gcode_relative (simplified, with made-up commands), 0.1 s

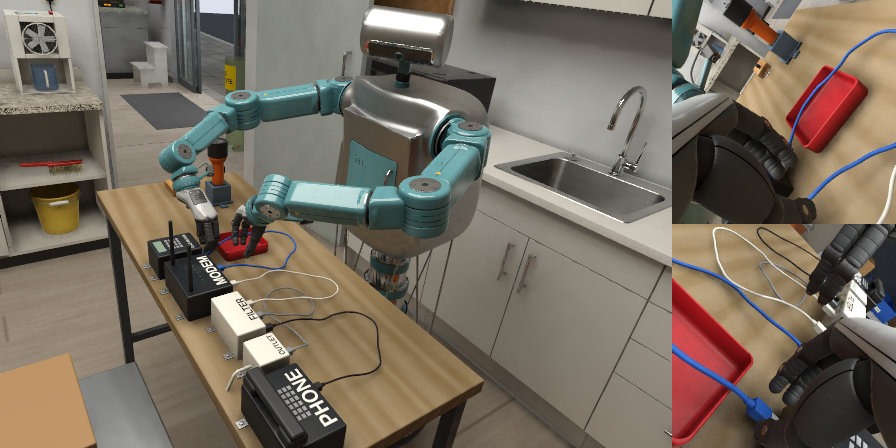R 561 -85 898, -1 6 -100, -7 100 6, 25, tips 15 27 124, 21 67 125, 4 67 125. L 523 48 951, 15 -15 -98, 12 98 -13, 31, tips 15 -24 124, 21 -70 125, 4 -70 126. Base. Camera 941 913 1520, -55 -70 -46, -82 57 10

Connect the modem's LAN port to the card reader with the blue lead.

T1 G91 G1 X0.0 Y0.6 Z-1.2 A-1.6 B2.1 C2.0 S24.5
T2 G91 G1 X-8.3 Y6.9 Z6.9 A0.9 B-0.1 C0.1 S30.4
